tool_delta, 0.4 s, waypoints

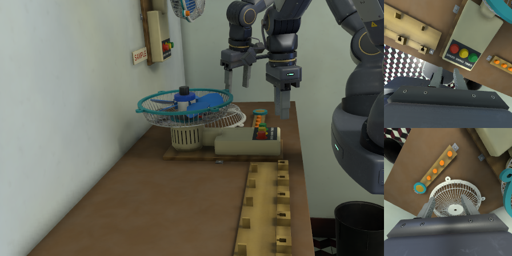R 123 270 1206, -8 98 16, -79 4 -61, 65. L 205 286 938, 0 100 0, -13 0 99, 28. Base. Camera 407, -2 31 95, 100 8 0

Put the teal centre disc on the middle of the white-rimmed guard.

R495380601502489528500 L500500500 B500500500
